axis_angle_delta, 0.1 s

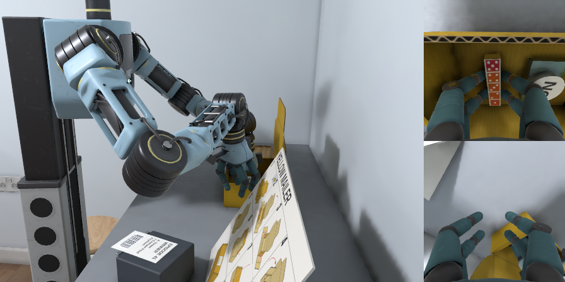R 405 -122 111, 15 10 -98, -57 82 0, 35, tips 19 -26 131, 19 26 131, -19 26 131, -19 -25 131. L 467 37 22, 16 -2 -99, 16 99 0, 19, tips 19 16 131, 19 -19 131, -19 -17 131, -19 18 131. Base. Camera 265 -1012 501, 7 96 -28, 100 -7 0

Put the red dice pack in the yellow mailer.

right position: 0.0 0.0 0.0; rotation: -1.00 0.08 0.03 0.1; gripper: 3.7; thumb: 0.0 -0.1 0.0; index: 0.0 0.1 0.0; middle: 0.0 0.1 0.0; ring: 0.0 -0.1 0.0
left position: -0.2 0.1 -0.1; rotation: 0.26 0.94 0.21 0.1; gripper: 2.8; thumb: 0.0 0.7 0.0; index: 0.0 -0.7 0.0; middle: 0.0 -0.7 0.0; ring: 0.0 0.6 0.0
base: 0.0 0.0 0.0
